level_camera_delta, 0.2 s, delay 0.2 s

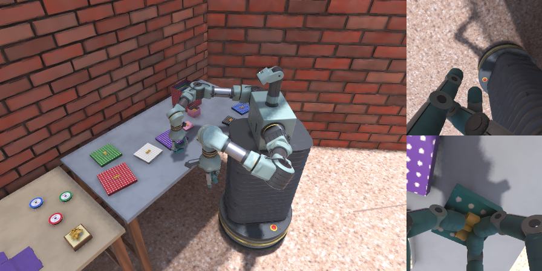R -156 1055 1143, 0 100 0, 57 0 -82, 7, tips 0 -19 132, 5 5 132, -7 5 131. L 21 851 729, 0 100 0, -76 0 65, 32, tips 0 -34 130, 16 -14 157, -15 -7 155. Base. Camera 1936, 0 64 77, 100 1 0

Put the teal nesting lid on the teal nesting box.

R524491628500545500493t500506498i495494495m505496496 L499500502500500500501t500500500i500500500m500500500 B500500500
